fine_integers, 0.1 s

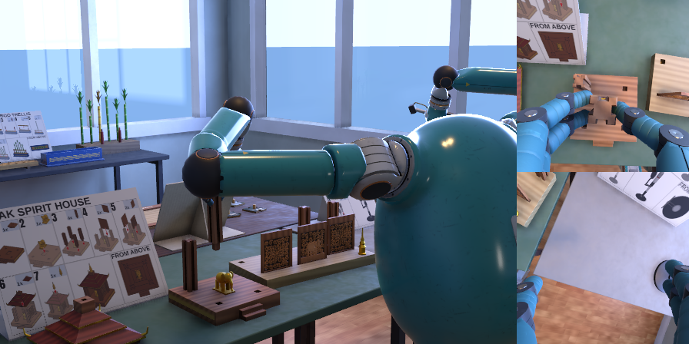R 392 -412 326, 35 -16 -92, 45 -84 31, 126, tips 0 -75 146, 12 74 147, -12 74 147. L 465 316 276, 41 2 -91, 4 -100 0, 20, tips 0 18 145, 12 -19 147, -12 -19 146. Camera -867 1232 638, 77 -61 -18, -62 -78 -1
39167,-41246,32637,27612,7499,4377,12610,0,-7494,14556,1151,7367,14672,-1151,7368,14672,46470,31642,27561,-30622,-537,-6502,2000,0,1810,14488,1151,-1875,14671,-1151,-1924,14623

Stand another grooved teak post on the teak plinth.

39148,-41240,32640,27602,7493,4363,12610,0,-7487,14560,1151,7360,14675,-1151,7360,14675,42126,34239,26356,-30496,-778,-6298,506,0,634,14033,1151,-821,14351,-1152,-965,14328
